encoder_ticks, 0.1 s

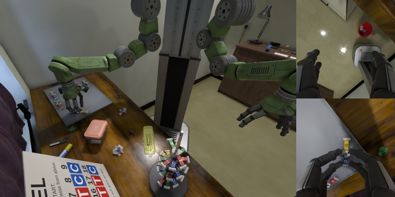R joints 43 -10 65 44 137 123 73, 402 -494 49, 0 0 -100, 93 36 0, 18, tips 18 -18 146, 18 16 146, -18 16 146, -18 -17 146. L joints 35 -35 82 71 105 165 160, 358 389 156, 0 0 -100, 0 -100 0, 126, tips 18 74 147, 18 -74 147, -18 -74 147, -18 74 147. Torso joints 695. Base. Camera 840 27 579, -76 -19 -63, -27 96 3
2533,1934,2791,2545,3611,3444,2884,18,18,-18,146,18,16,146,-18,16,146,-18,-17,146,2443,1649,2984,2855,3242,3923,3871,126,18,74,147,18,-74,147,-18,-74,147,-18,74,147,695,0,0,2048

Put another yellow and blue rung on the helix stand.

2535,1939,2784,2549,3611,3448,2915,22,18,-19,147,18,19,147,-18,19,147,-18,-20,147,2443,1649,2984,2856,3242,3923,3871,126,18,74,147,18,-74,147,-18,-74,147,-18,74,147,695,0,0,2048
